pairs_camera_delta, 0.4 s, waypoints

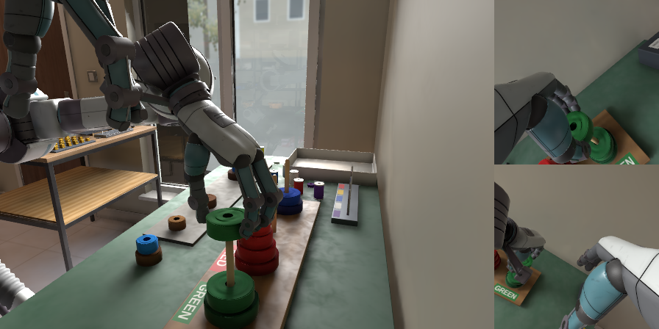R -174 -59 311, 1 96 29, 94 9 -32, 119, tips 21 -14 152, 30 130 154, 6 130 155. L -29 77 466, 2 96 29, -87 -13 47, 59, tips 22 -17 153, 30 -95 154, 5 -97 154. Base. Camera 1246, -1 -96 -29

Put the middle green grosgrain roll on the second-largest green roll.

R: position x=+0 y=-1 z=+0 thumb thumb_x=+0 thumb_y=+0 thumb_z=+0 | L: position x=+1 y=+48 z=+15 rotation rx=+0.3 ry=-0.7 rz=+0.3 grip=-14 thumb thumb_x=+0 thumb_y=-19 thumb_z=-3 index index_x=+0 index_y=+11 index_z=-2 middle middle_x=+0 middle_y=+8 middle_z=-2 | base forward=+0 left=+0 turn_left=+0.0
